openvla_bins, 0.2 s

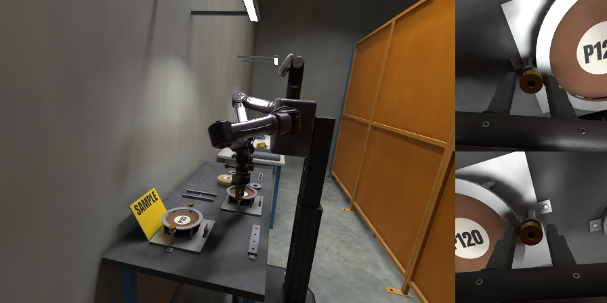R 105 182 1394, -7 96 26, 37 -22 90, 37. L 64 230 1204, -7 97 25, 58 -17 80, 37. Base. Camera 624, 7 -96 -25

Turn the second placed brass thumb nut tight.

128 128 128 128 127 127 0 128 128 128 128 127 127 0 128 128 128
